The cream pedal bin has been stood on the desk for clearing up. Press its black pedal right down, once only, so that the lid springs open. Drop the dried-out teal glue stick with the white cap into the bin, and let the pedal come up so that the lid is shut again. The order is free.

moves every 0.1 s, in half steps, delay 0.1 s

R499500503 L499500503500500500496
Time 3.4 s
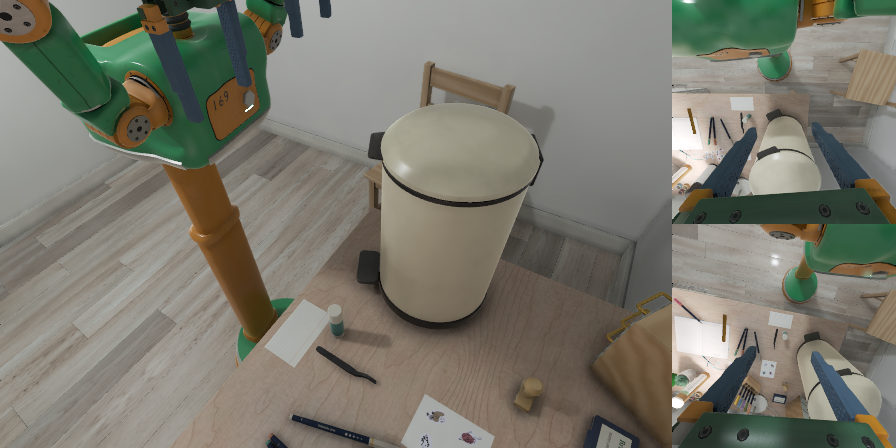C547 R462556355500600500548500588080e418522352 L488556413500600500547500588080e481522456

R501512502499500498500 L499512498499498498500
R504530499499498496497e492512478 L502532493498496494490
R507552497498498494500e492520462 L504556483497494493500
R513570495497498493497e492528452 L509576478496494491491
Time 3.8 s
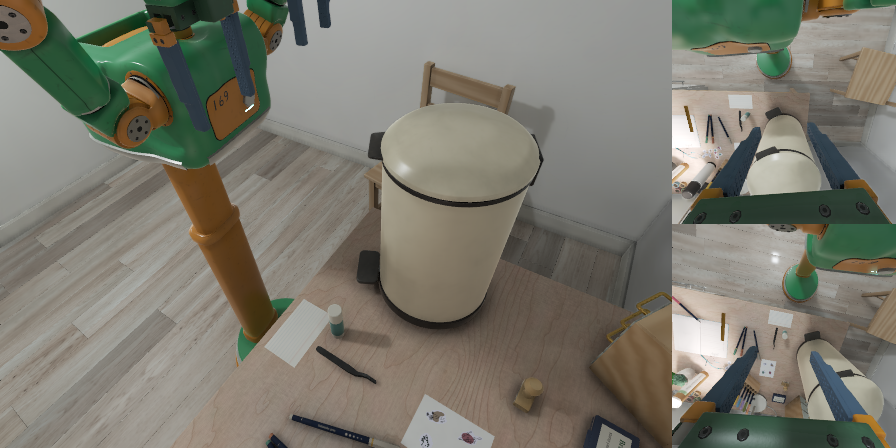C547 R463560355502600499547500588077e417523350 L489560412503600499545500589067e481522457

R515582494495498493500e497536446 L511590472495492487500
R517586494496496491500e503544445 L513596472495490487491e525516497
R518588496496496489500e502544454 L512598470495490487500e527518486
R518590496496498491495 L510596470492490486492
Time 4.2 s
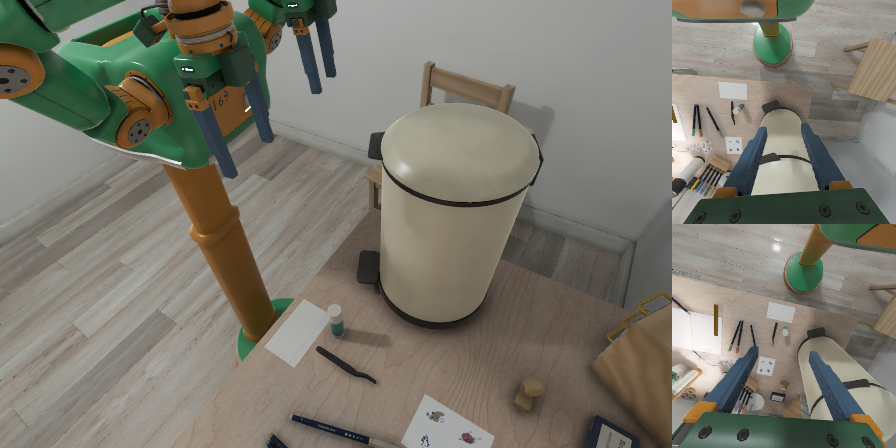C547 R467578353507600496545500589074e416530339 L492580405512599497540498592049e485524458

R518590496496496491500 L511596472492490486500
R516590498496496491500 L511596472494492485491
R516590496495496491500 L513598472494490485500e500508442
R517590494495496491495 L513596472492490486491
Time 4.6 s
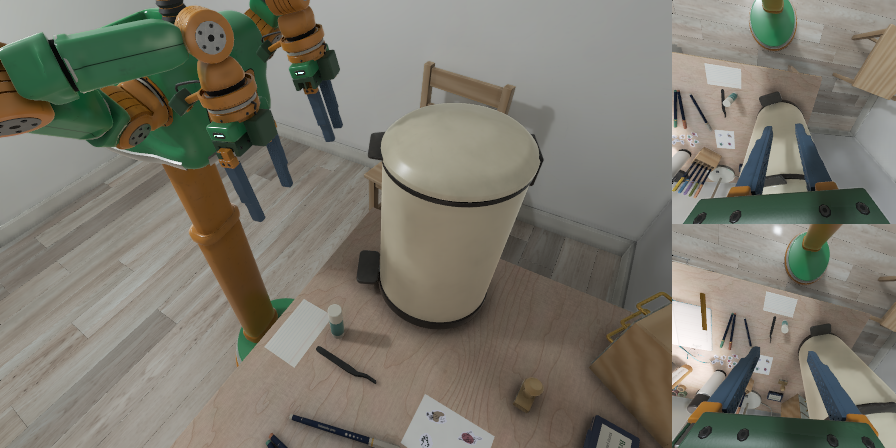C547 R471598352514599494543500590069e417538333 L494601399523597495533497594032e488526451

R519592493496496489500 L512596470492492486500
R518592496496498489500e525542480 L512596470493492488491
R518590496496498491500e529550481 L513594472495490487500e494542417
R517590494495498491495e529558481 L513596472494490485494e507564423
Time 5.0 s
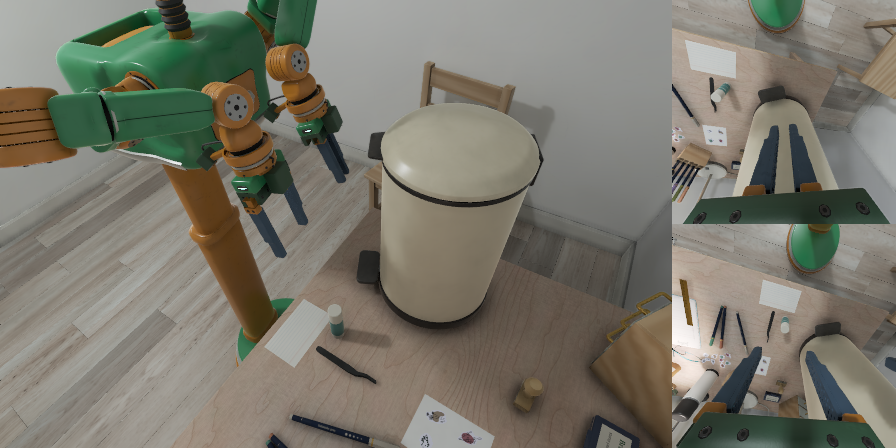C547 R475619351521597491541500591064e422545329 L497622392533594494526497597014e486530434

R517590494495496491500e528566483 L513596472492492486500e521584432
R519590493495496491500e527566488 L513596472492492486493e526598445
R519592493495498491500e524570491 L514596474492492486500e527610458
R516592492495498493500e522570496 L517596477493494488500e524618474
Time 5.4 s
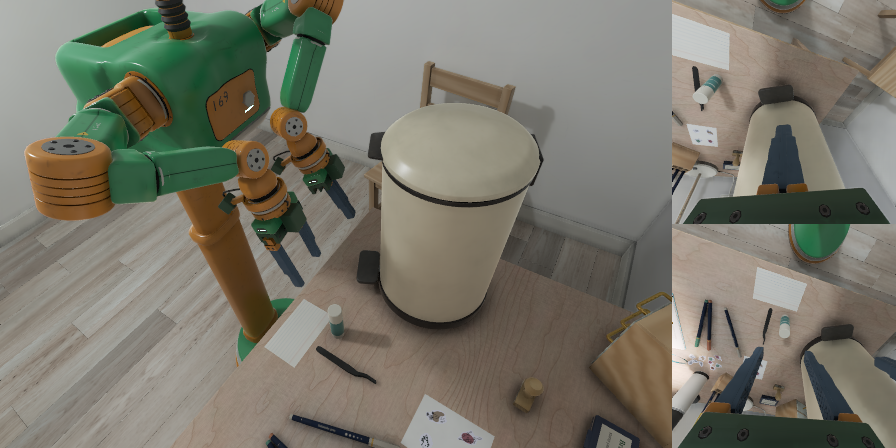C547 R479638350527596489538499592059e428558325 L500643385543590494519498598000e489547419

R514588492495498493500 L519596482495496491500e522616492
R512584493 L521594488495496493500
R511570494497500497500 L519578495e509598512
R507552495497500497500 L516556498497500497500e510578520
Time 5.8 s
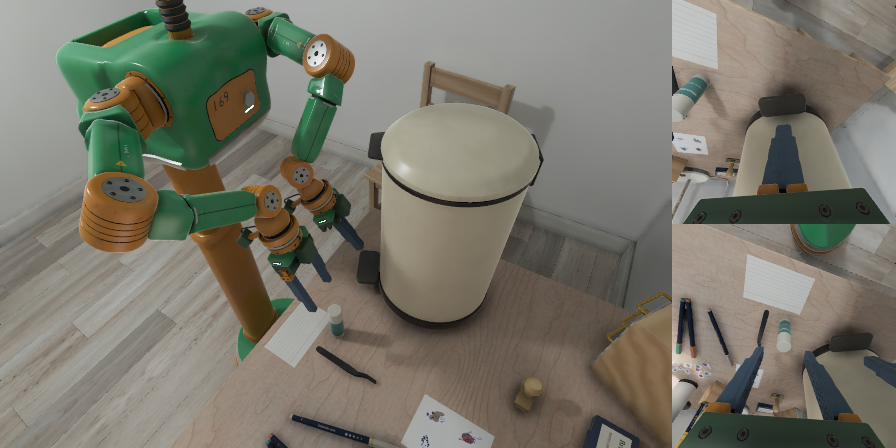C547 R483657349531595489537499593059e433572326 L504664382548587494515499599000e492571415

R503532497 L512536504497498497500e506548517
R501512497
R500502500
hold
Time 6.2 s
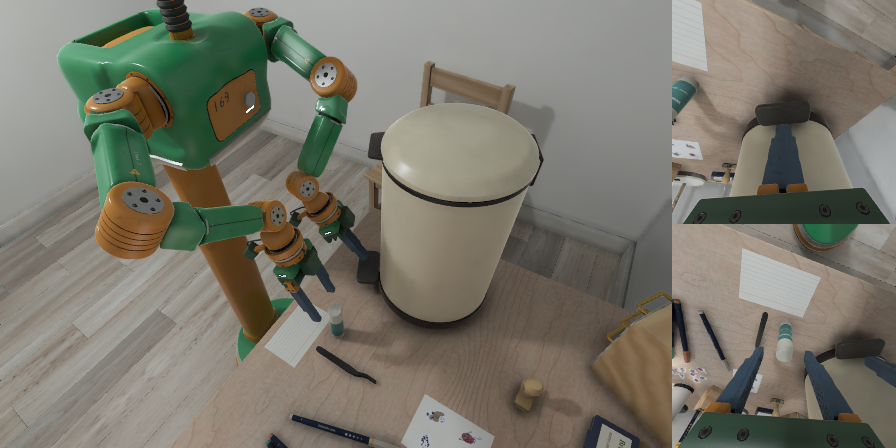C547 R484663348532594488537500593059e435577327 L506670382549587493514500599000e493582418

L501500502
hold
hold
R500498504
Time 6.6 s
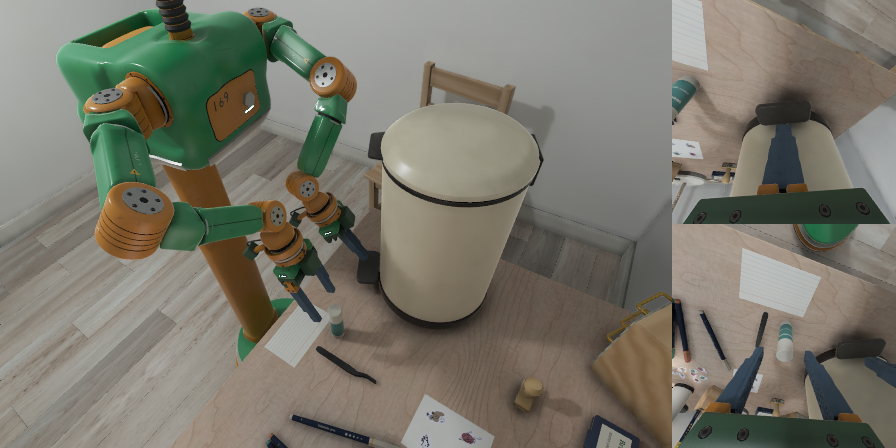C547 R484663348532594488537500593059e435577327 L506670382549587493514500599000e493582418

hold
hold
R499502503 L499500503
R503518503 L501506502
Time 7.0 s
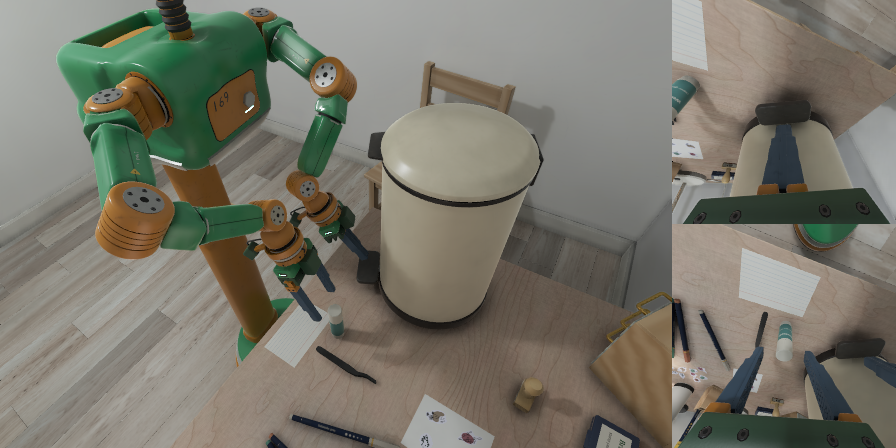C547 R484663348532594487537500593059e435577327 L506670382550587493514500599000e493582418

R510536503500500500497 L503514501e498518505
R516550503 L503516503e502522512
R519558499498500501493 L503516503e499522509
R516556498 L503516503e498520507
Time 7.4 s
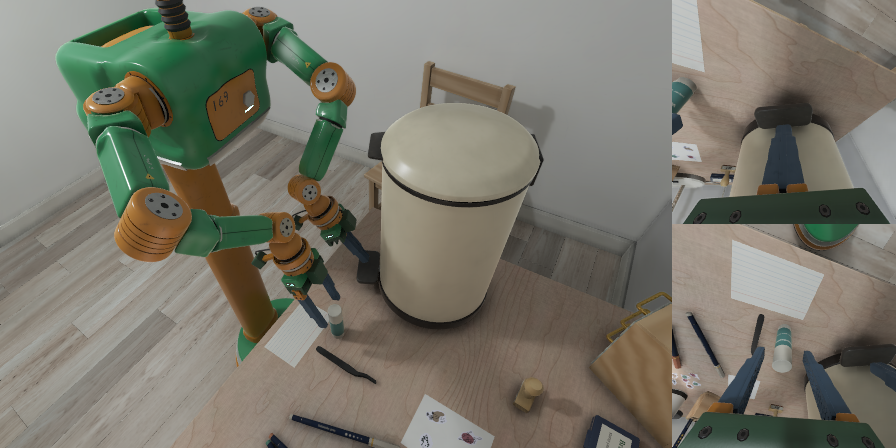C547 R487671348531594487537500593050e438581329 L507673382549587493514499599000e493585419

R514550497500500500496 L503516503e499518509
R512544498 L501516504e497522508
R510536498 L501516502e497518508
R506520500
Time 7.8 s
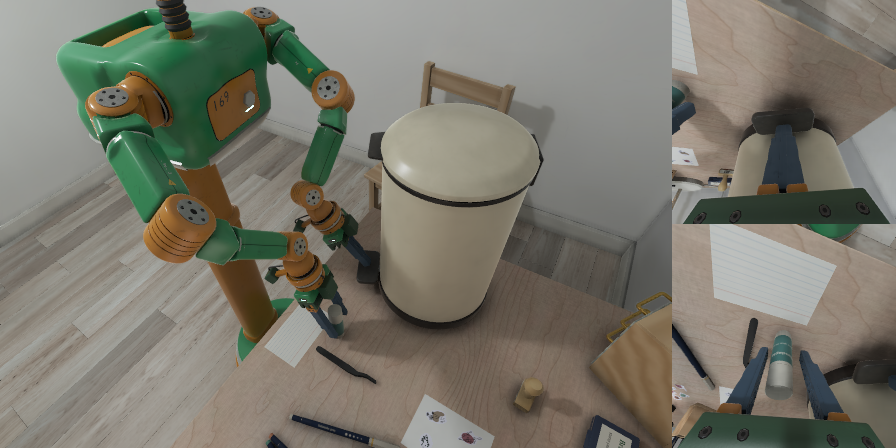C547 R490683347531594487538500593046e442590335 L508677382550587494514499599000e492591421

hold
hold
R498498501499500498460 L499500503
R498498501499500498460
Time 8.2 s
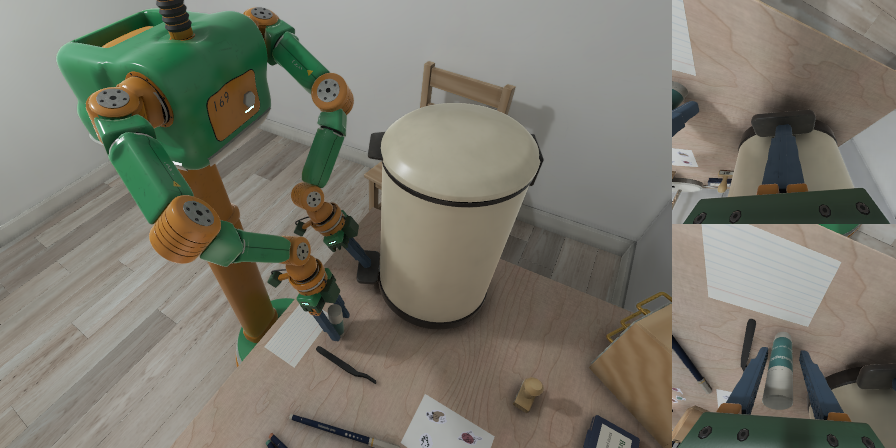C547 R491684346532594487538500593031e442590335 L508677382550587493514499599000e492591421

R499500503500498500469
hold
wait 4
L500498504
L500498506
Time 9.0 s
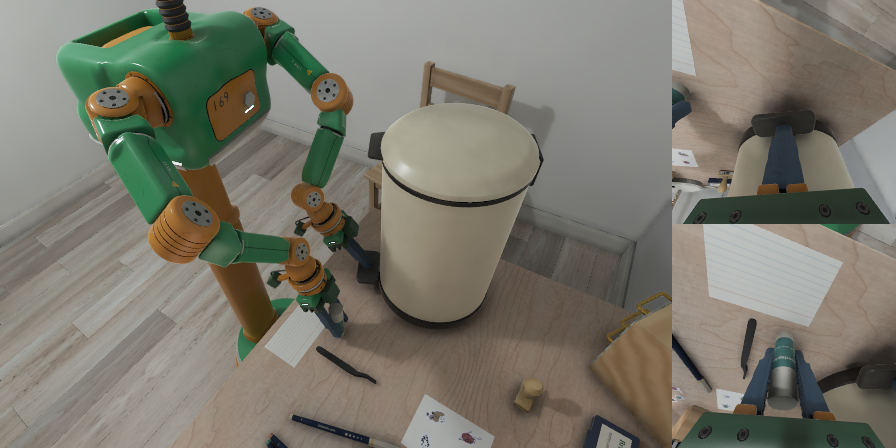C547 R491684346532594488537500593028e442590335 L508677382550587493514499599000e492591421

L500500504
hold
hold
R499478503499500498500 L499504503
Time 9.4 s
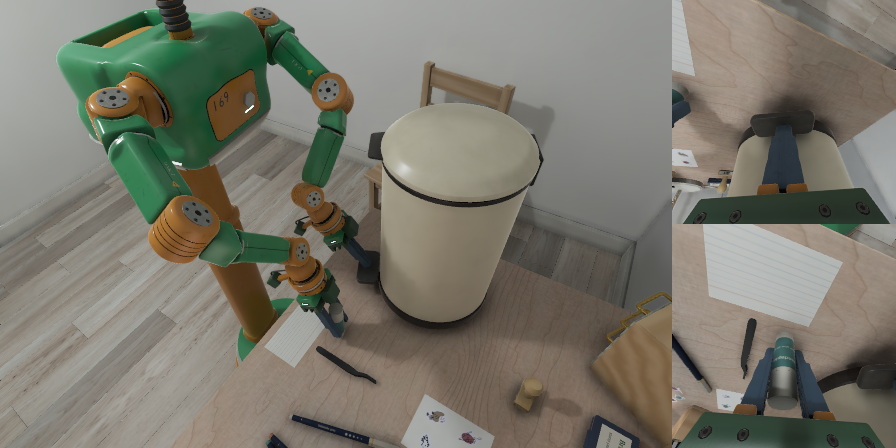C547 R491684346532594488537500593028e442590335 L508677382550587493514499599000e493591421

R500454504 L499510503e497514508
R502428506499500496500 L499516503e495520510
R507410508499498496500 L499522503e493522509
R511402511499498496500 L498522501499500503500e494520507
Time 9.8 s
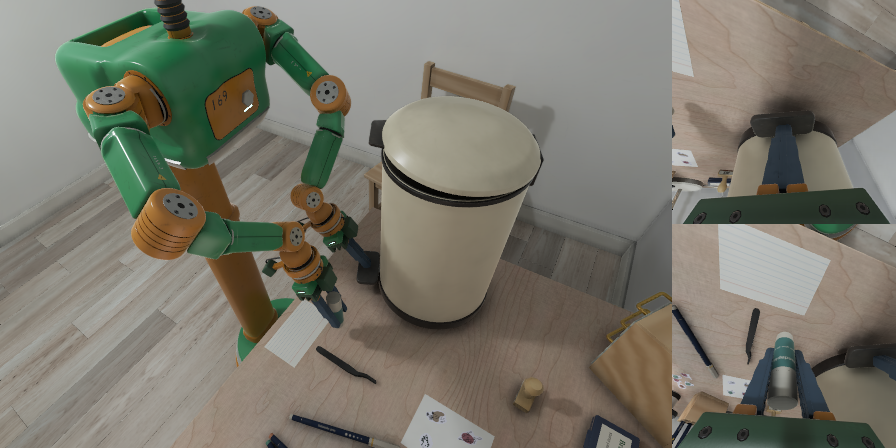C547 R491669347534593487536500593028e440581330 L508679382551586493514500599000e492594422

R515398516498498494500 L498524501e492520507
R518398519498498494500 L500524500e491520505
R519398521498496494500 L500522500e491520505
R520398525498496494500 L500522500
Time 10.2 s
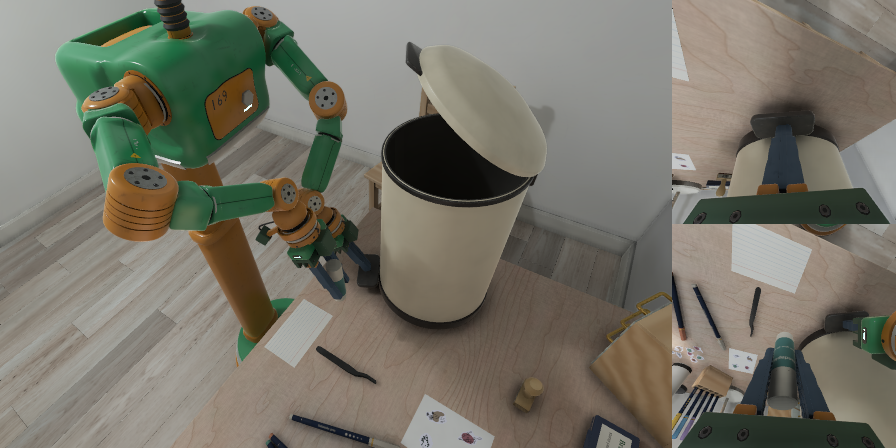C547 R493650351538591486535500594028e439572328 L508682383550586493514500599000e491597423

R521400526499498496500 L500522500
R523402528499498496500 L500522500
R523400528498498494500 L497520499
R521398528498496494500 L497514499
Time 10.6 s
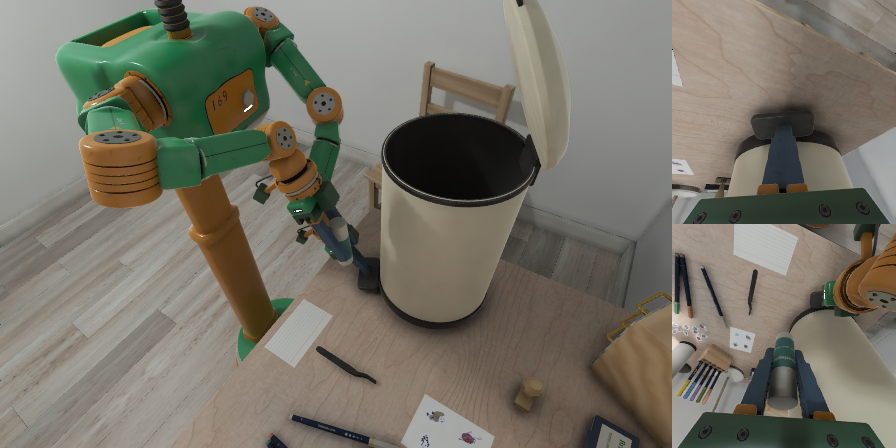C547 R497629356541590486533500594028e439560330 L508685383550586493514500599000e489599423

R521400526498496494500
R523402526500498494500e500448523
R523402526500498494500e499448526
R523400526498496494500
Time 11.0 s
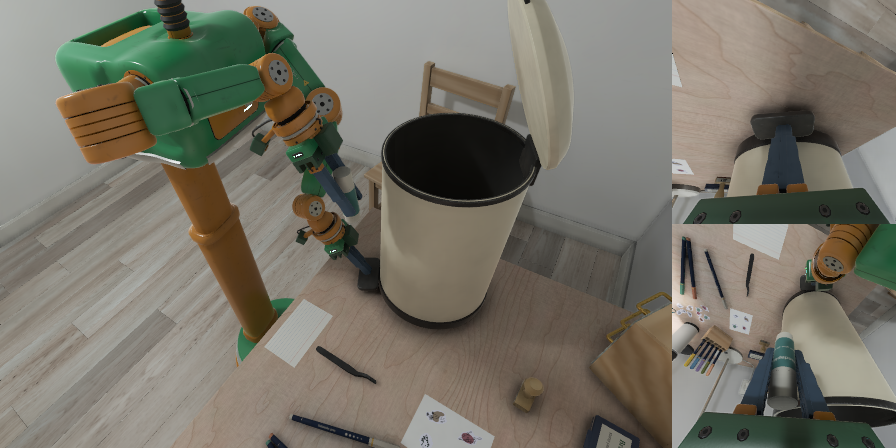C547 R501607362546588485531500595028e439549334 L508685383551586493514500599000e488600423

R523398526498496494500
R529402525500498494500
R540408528500498494500
R557424528498496494500
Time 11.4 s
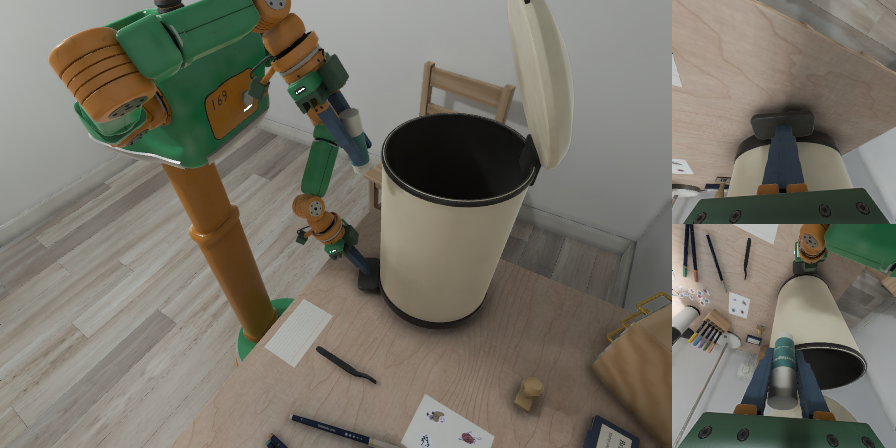C547 R506585368549586485529500596028e440540340 L508685383551586493514500599000e488600423

R576442527497496493500
R590470524498496490500
R593496520
R578508513497498493500
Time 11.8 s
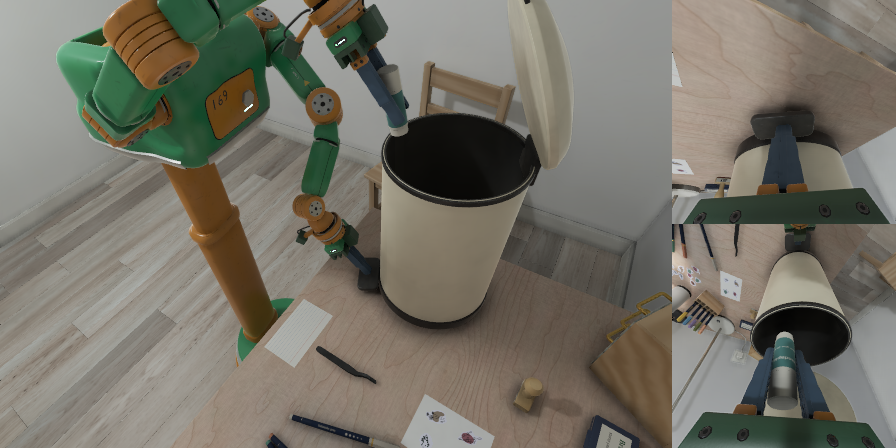C547 R523576374552584485527500596028e449537353 L508685383551586493514500599000e488600423

R554506507
R527502503
hold
R503500497
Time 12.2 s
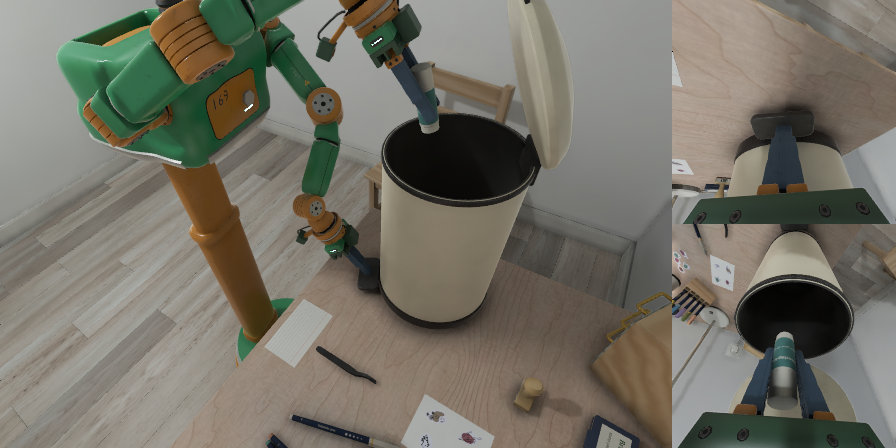C547 R532577376555582484526501597028e456541362 L508685383551586493514500599000e488600423

hold
hold
R499502498
hold
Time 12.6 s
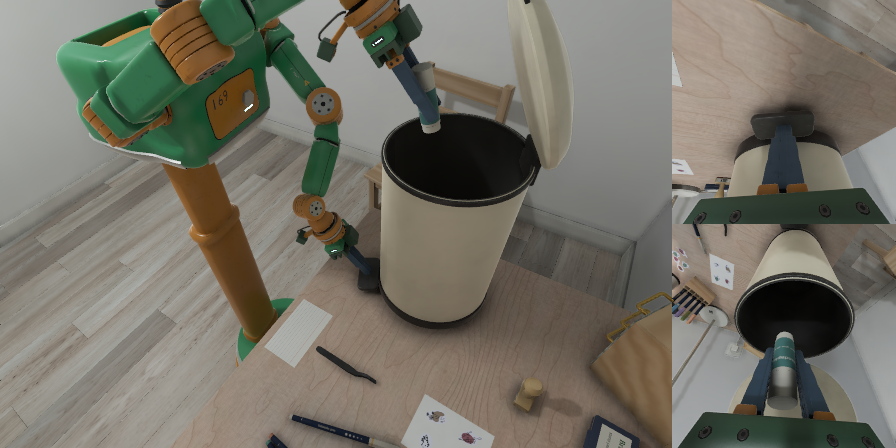C547 R533577376555582485526501597028e456541362 L508685383551586493514500599000e488600423

R499500498502500499530
hold
R500502496500500500500
hold
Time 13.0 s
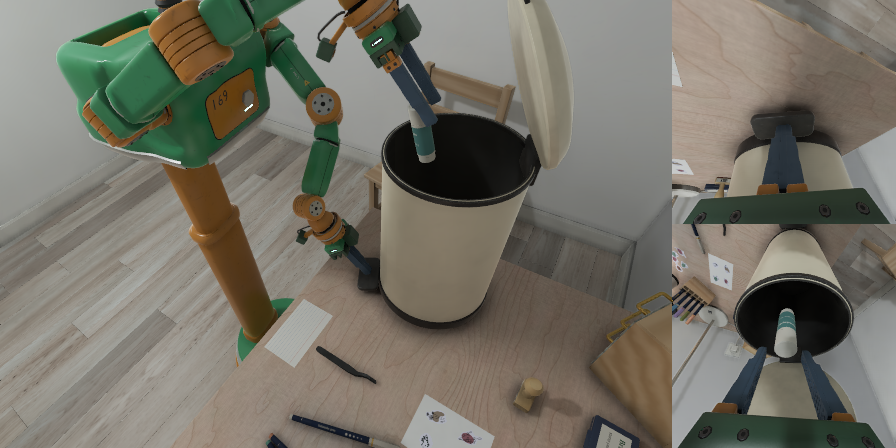C547 R533576376555582485526500597057e456541362 L508685383551586493514500599000e488600423

R499502498
hold
R491500499
R473498502
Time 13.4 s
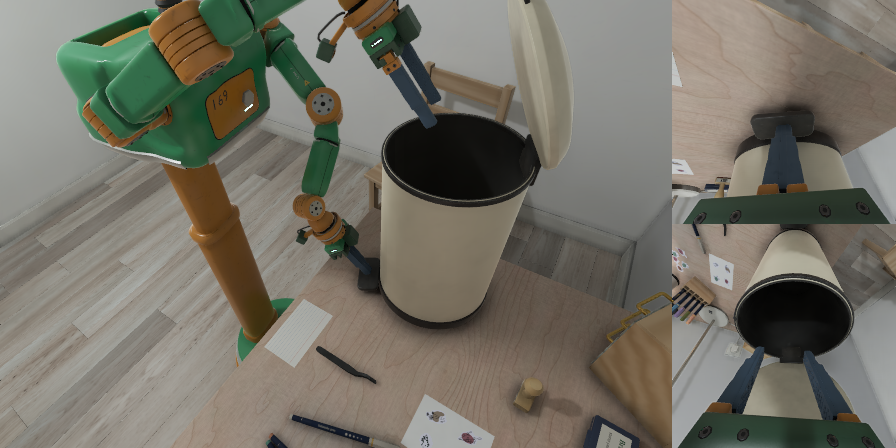C547 R532577376555582485526500596058e456541361 L508685383551586493514500599000e488600423

R448496505
R426496509
R412494510 L497500499
R404494511e444470464 L498478501
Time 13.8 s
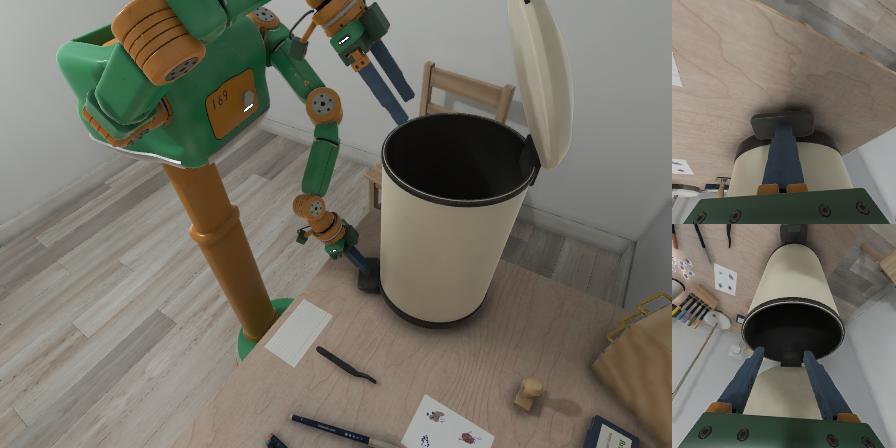C547 R518576378556581485526500597058e448536353 L508685383550586493514500599000e489599423

R402494513501500502500 L492448501501502502514
R402494518 L479424506
R415494517 L462416512500500500535
R435496514 L445416514
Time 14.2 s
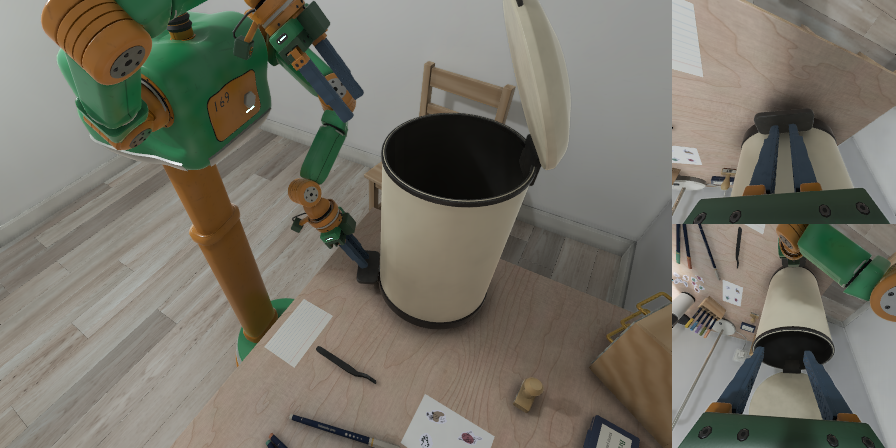C547 R500574380556581485526500597058e439532348 L505673382549587492515500599024e494593424

R460500509 L447428512501500497523
R484502504 L459446509
R496502501501500502500 L474466505
L489486504
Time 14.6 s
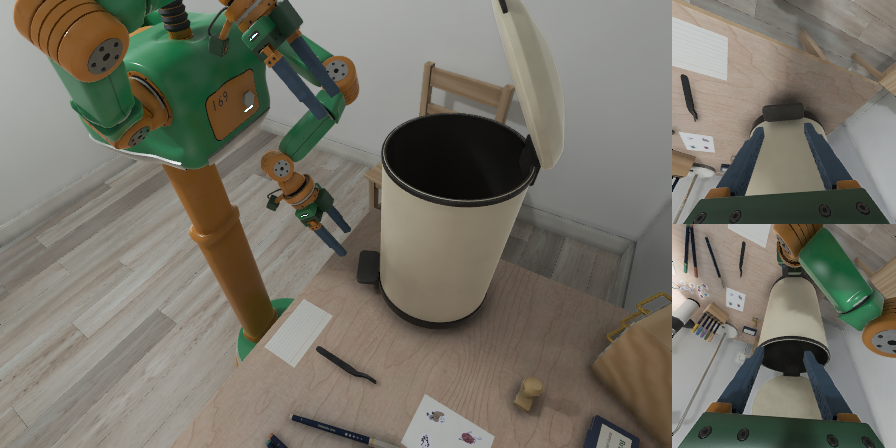C547 R493574381556582485526500597058e435530347 L495658384550586492515500599058e496585422

hold
hold
hold
hold
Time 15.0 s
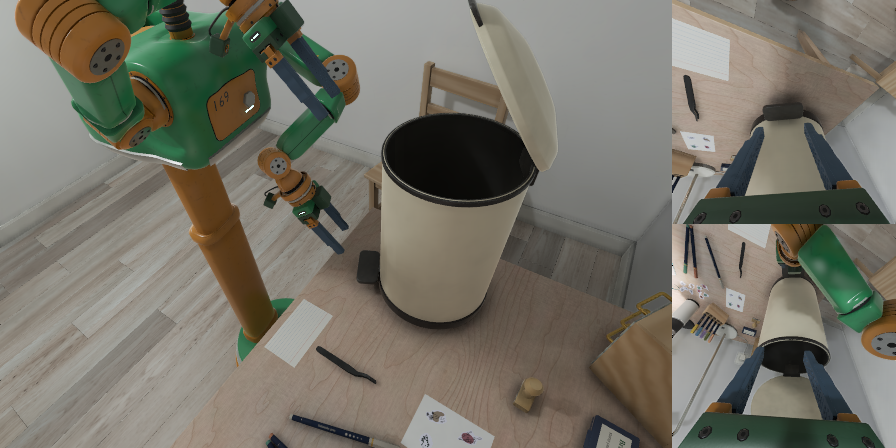C547 R493574381555582485526500597058e435530347 L495658384550586493515500599058e496584422

L498500501
L497500499
R496502501
hold
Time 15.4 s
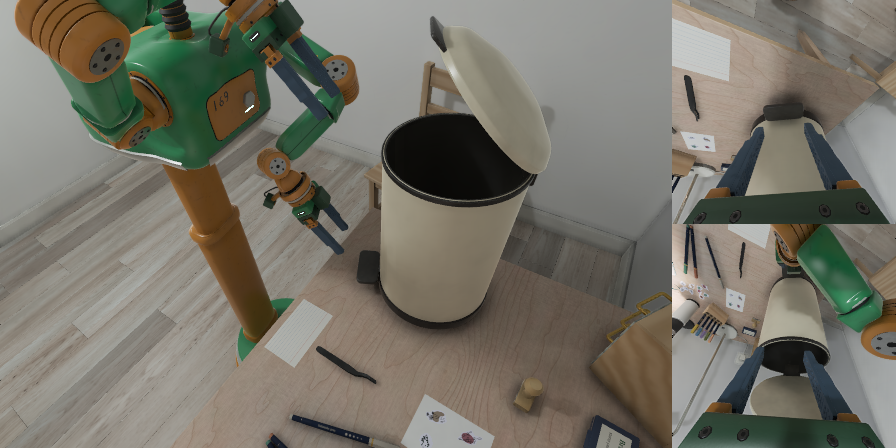C547 R493574381555582485526500597058e435530347 L495658384550586493515500599058e496584421

R497500503
hold
hold
hold
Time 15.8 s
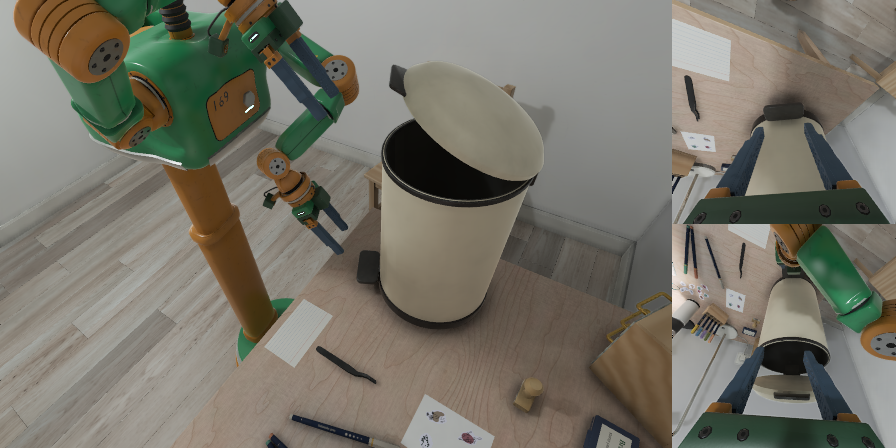C547 R493574381555582485526500597058e434530346 L495658384550586493515500599058e496584421

hold
hold
hold
hold
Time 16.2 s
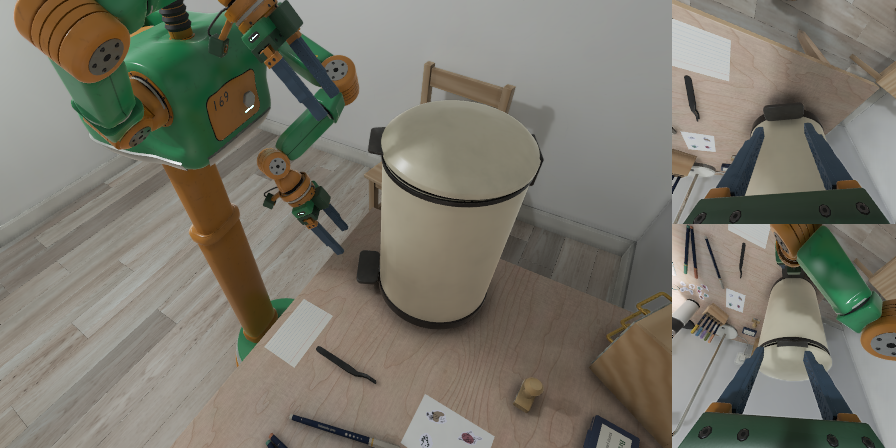C547 R493574381555582485526500597058e434530346 L495658384550586493515500599058e496584421

hold
hold
hold
hold
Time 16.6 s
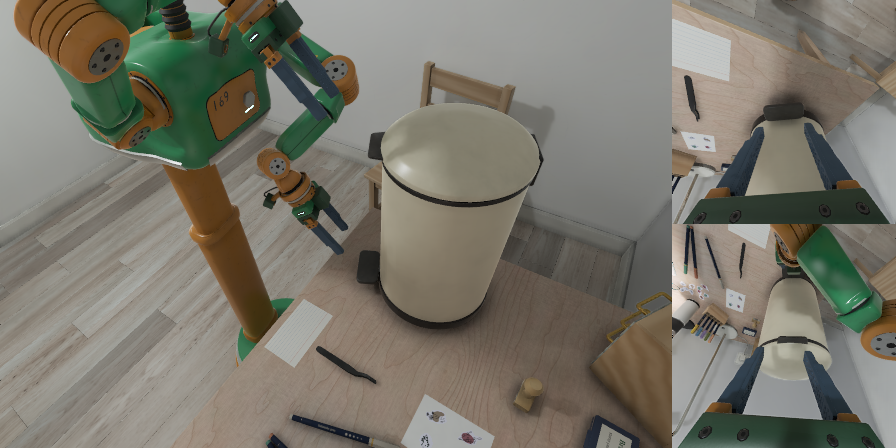C547 R493574381555582485526500597058e434530346 L495658384550586493515500599058e496584421

hold
hold
hold
hold
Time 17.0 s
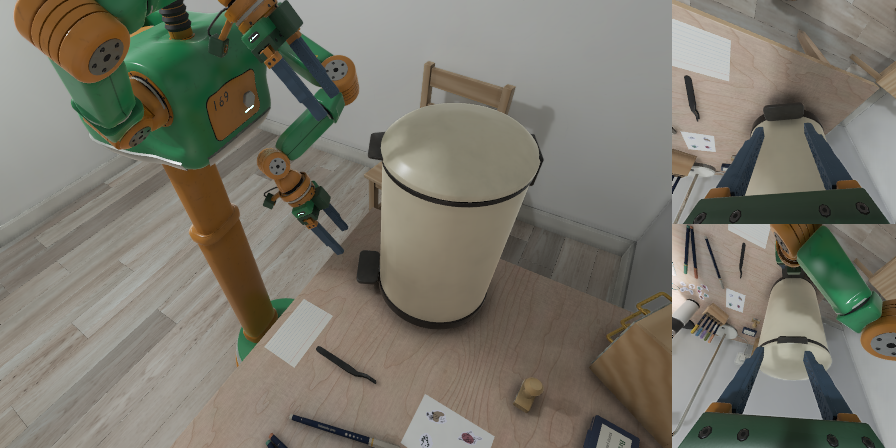C547 R493574381555582485526500597058e434530346 L495658384550586493515500599058e496584421

done
